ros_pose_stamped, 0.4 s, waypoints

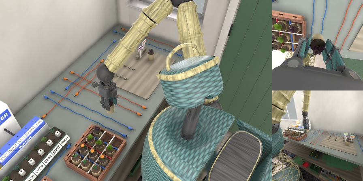R 536 -96 993, 0 -1 -100, 2 -100 1, 44. Base. Camera -104 493 2060, 41 -53 -75, -78 -62 1
pose: {position: {x: 0.5358, y: -0.0956, z: 0.9931}, orientation: {x: 1.000, y: 0.010, z: -0.002, w: 0.005}}
gripper: {position: 0.0442}
base: {forward: 0.0000, left: 0.0000, turn_left: 0.000}

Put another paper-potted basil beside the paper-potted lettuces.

pose: {position: {x: 0.4873, y: -0.0105, z: 0.9751}, orientation: {x: 0.997, y: 0.076, z: -0.001, w: 0.000}}
gripper: {position: 0.0421}
